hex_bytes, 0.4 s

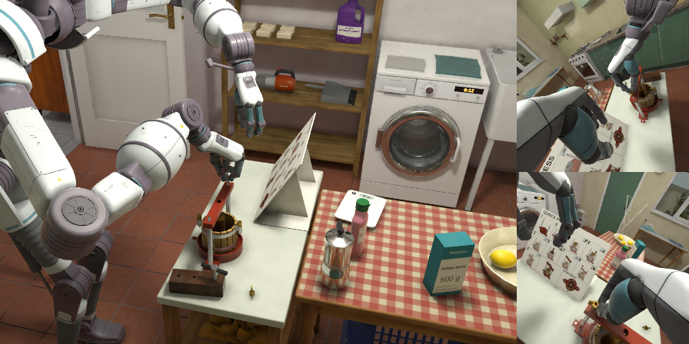R -69 847 1303, -1 98 18, 100 2 -8, 0, tips 22 49 153, 25 68 154, 8 55 79. L -15 777 1482, 0 100 0, -46 0 89, 40, tips 21 -28 154, 30 -88 155, 6 -88 155. Base. Camera 1061, 1 54 84, 100 -2 0

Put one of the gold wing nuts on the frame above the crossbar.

7E98068697E08087F8FFB800800800800800800800800800800800800800800800AA2800800800800800800800800800800800800
